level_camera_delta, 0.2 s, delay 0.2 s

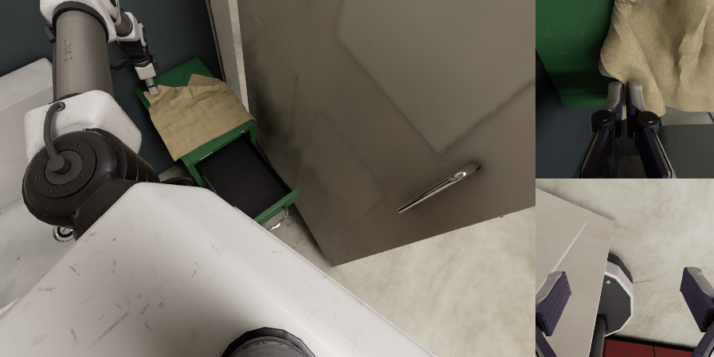R 504 658 201, 0 100 0, 80 0 -60, 96. L -411 749 651, -13 99 -1, 46 5 -89, 3. Camera 1421, 0 93 38, 100 0 0

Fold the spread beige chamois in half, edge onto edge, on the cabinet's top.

R500500500500500500500 L555437450482494517503
